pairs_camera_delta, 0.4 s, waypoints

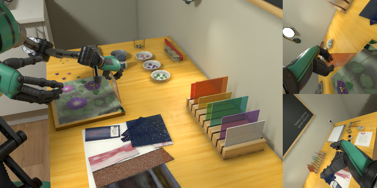R -230 -52 719, 73 -12 68, 58 64 -51, 96, tips 15 -12 123, 21 106 124, 4 106 125, -13 107 122, -28 104 102. L -130 -76 1326, -9 44 89, -94 26 -23, 13, tips 15 -34 123, 23 -62 124, 6 -63 125, -10 -40 65, -21 -39 59. Camera 816, -2 -82 -57

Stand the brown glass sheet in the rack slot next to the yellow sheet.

R: position x=+0 y=+0 z=+0 | L: position x=+0 y=+0 z=+0 grip=-4 thumb thumb_x=+0 thumb_y=-2 thumb_z=+1 index index_x=+0 index_y=+3 index_z=+1 middle middle_x=+0 middle_y=+5 middle_z=+1 ring ring_x=+0 ring_y=+0 ring_z=+1 little little_x=+0 little_y=+0 little_z=+1
